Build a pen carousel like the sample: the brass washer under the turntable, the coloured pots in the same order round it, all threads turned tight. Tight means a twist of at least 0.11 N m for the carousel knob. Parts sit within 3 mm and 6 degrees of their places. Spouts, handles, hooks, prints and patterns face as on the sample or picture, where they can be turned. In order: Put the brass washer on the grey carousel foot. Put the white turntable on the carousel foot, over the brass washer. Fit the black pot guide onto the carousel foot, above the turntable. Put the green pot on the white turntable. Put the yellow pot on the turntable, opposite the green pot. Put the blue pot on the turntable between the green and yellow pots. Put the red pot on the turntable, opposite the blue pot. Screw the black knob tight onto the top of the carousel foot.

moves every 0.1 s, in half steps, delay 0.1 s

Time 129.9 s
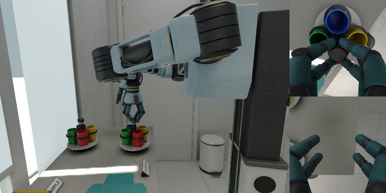C511 R464555501472596500499500600057t519463631i519537631m481536631r481464631e555514515 L487565447499600500592501539004t519509630i519489630m481491630r481510630e478500372

L502498496500550500500
L502498496502550500500t499494498i500510496m500510496r500491496
L502498496500550500500t499493497i500512495m500512495r500489495
L502498498500550500500t499492497i500513494m500513494r500488494
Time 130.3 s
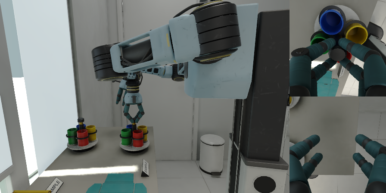C511 R464555501472596500499500600057t519463631i519537631m481536631r481464631e555514515 L487565447500600500599500513004t519508630i519489630m481491630r481511630e477499372

L502498498500548500500
L502498498500540500500
L504498498500530500500
L504498498500522500500
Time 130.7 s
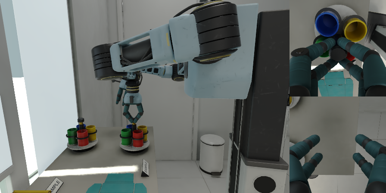C511 R464555501472596500499500600057t519463631i519537631m481536631r481464631e555514515 L486565447500600500599500488002t520507629i519488630m481494629r481509629e477499372

L504498498500518500500e502506500
L502498498500498500500
hold
hold
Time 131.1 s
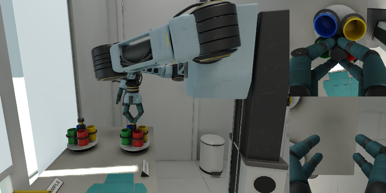C511 R464555501472596500499500600057t519463631i519537631m481536631r481464631e555514515 L486566447500600500598500482002t520507629i519488630m481494629r481509629e477499372

hold
hold
L502498498500508500500
L502498498500518500500
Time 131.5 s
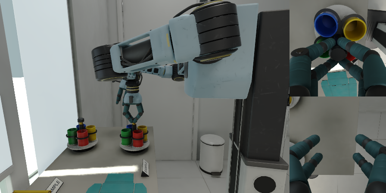C511 R464555501472596500499500600057t519463631i519537631m481536631r481464631e555514515 L486566447500600500599500484002t520507629i519489630m481494629r481509629e477499372

L502498498500524500500
L502498498500526500500
L502498498500524500500
L502498498500522500500t498494497i500515494m500510495r500488495
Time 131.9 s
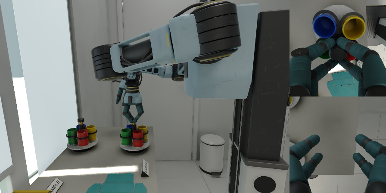C511 R464555501472596500499500600057t519463631i519537631m481536631r481464631e555514515 L486566447500600500596500472001t521505629i519488630m481495629r481509629e477499372

hold
hold
hold
Lt497496498i500514494m500508496r500489496
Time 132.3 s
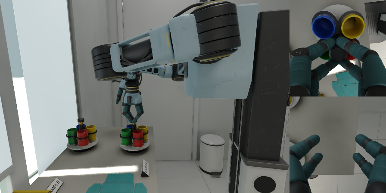C511 R464555501472596500499500600057t519463631i519537631m481536631r481464631e555514515 L486566447500600500594500466000t521505628i519489630m481496628r481509629e477499372

Lr500490496
Li500513495m500507497
Lt499499499i500511496m500504497r500493497
L504500498t499509502i500500499m500493501r500503500
Lt499519503i500488501m500481503r500515502
L504498498t499522502i500484501m500476503r500519502
L502496498500502502500t498517501i500484501m500474503r500517502
L500496498t498508500
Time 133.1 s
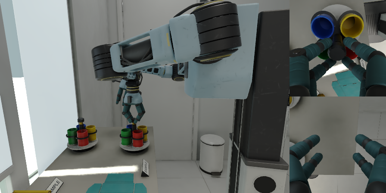C511 R465555501471596500499500600057t519463631i519537631m481536631r481464631e555514515 L487566447500600500594500465024t520520631i519480631m481485630r481519631e477499372

L502482492i500496500m500494500r500504500
L504458484m500500499
L515438464508500502500i500501500m500502500
L530430435518500508500
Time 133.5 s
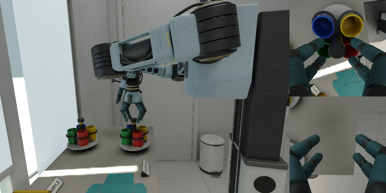C511 R464555501472596500499500600057t519463631i519537631m481536631r481464631e555514515 L487563447499600500593501464041t519528631i519471631m481470631r481528631e477498371

L542436407528500513500m500501500
L549448391532500515500
L549460397530500511500
L540472417524500509500
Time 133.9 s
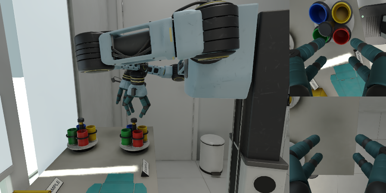C511 R464555501471596500499500600057t519463631i519537631m481536631r481464631e555514515 L492553435493599513593511465040t519528631i519472631m481472631r481528631e470493356

L529482445514500504500
L517492470
L508496486502500500500
hold
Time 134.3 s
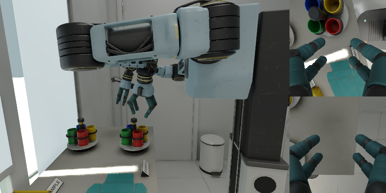C511 R465555501471596500499500600057t519463631i519537631m481536631r481464631e555514515 L497549425489597523592519467040t519528631i519472631m481472631r481528631e468491344

hold
hold
hold
hold
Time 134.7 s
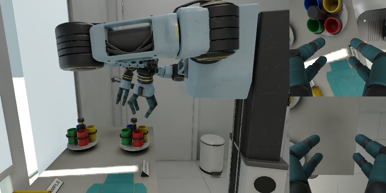C511 R465555501472596500499500600057t519463631i519537631m481536631r481464631e555514515 L497549424489597524592519467040t519528631i519472631m481472631r481528631e468491344

L500500498
L500500496
L500500496
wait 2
R511498524500494500500
R525498553500486500500
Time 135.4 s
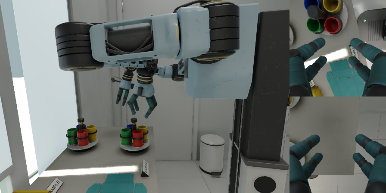C511 R465555501472596500499500600057t519463631i519537631m481536631r481464631e555514515 L497549424489597523592518467040t519528631i519472631m481472631r481528631e468491344

R538498587500478500500
R547498605500472500500
R549496613500470500500
R545496609500472500500
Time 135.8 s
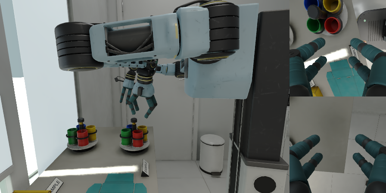C511 R469555512472596497489500599057t519463631i519537631m481536631r481464631e561509518 L497549424489597524592518467040t519528631i519472631m481472631r481528631e468491344

R538496589502478500500
R528498565502484500500
R519498537502490500500
hold
